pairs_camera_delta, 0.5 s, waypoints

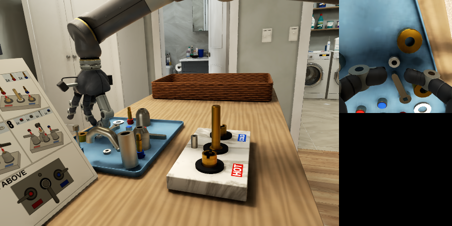R -227 39 743, 2 96 28, -71 -19 68, 23, tips 0 -24 157, 30 124 157, 0 22 160, -30 125 157. Base. Camera 1117, -5 -96 -28

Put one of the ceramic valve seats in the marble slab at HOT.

position x=+3 y=+31 z=+7 rotation rx=+0.1 ry=+0.1 rz=-0.1 grip=-1 thumb thumb_x=+0 thumb_y=+0 thumb_z=+0 index index_x=+0 index_y=+0 index_z=+0 middle middle_x=+0 middle_y=+0 middle_z=+0 | base forward=+0 left=+0 turn_left=+0.0
